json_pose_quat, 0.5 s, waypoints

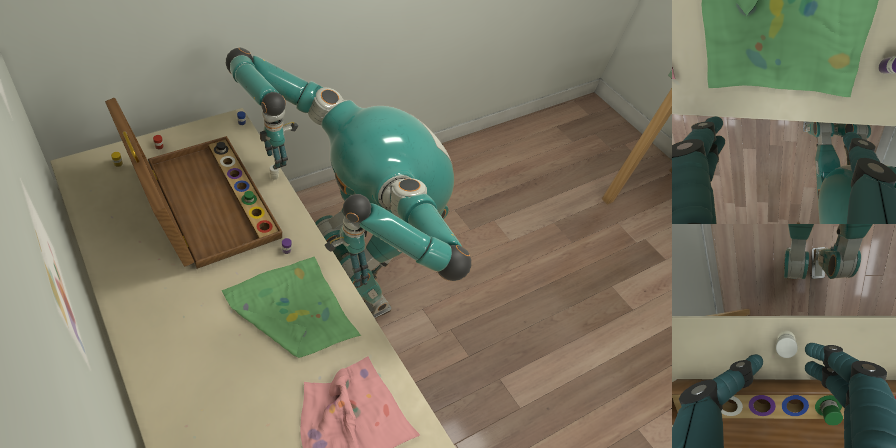R 344 -154 86, 0 -1 -100, -4 100 -1, 45, tips 0 -32 145, 12 31 146, -12 31 147. L 343 353 142, 0 0 -100, 0 -100 0, 126, tips 0 75 145, 12 -74 147, -12 -74 147. Base. Camera 940 1166 1554, -35 -52 -78, -88 47 8
{"right": {"position": [0.344, -0.154, 0.086], "rotation": [0.001, 0.022, -1.000, 0.003], "gripper": 0.045, "thumb": [0.000, -0.032, 0.145], "index": [0.012, 0.031, 0.146], "middle": [-0.012, 0.031, 0.147]}, "left": {"position": [0.343, 0.353, 0.142], "rotation": [0.000, 1.000, 0.000, 0.000], "gripper": 0.126, "thumb": [0.000, 0.075, 0.145], "index": [0.012, -0.074, 0.147], "middle": [-0.012, -0.074, 0.147]}, "base": [0.000, 0.000, 0.000]}

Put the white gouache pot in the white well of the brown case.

{"right": {"position": [0.343, -0.152, 0.063], "gripper": 0.035, "thumb": [0.000, -0.026, 0.144], "index": [0.012, 0.027, 0.146], "middle": [-0.012, 0.026, 0.146]}}
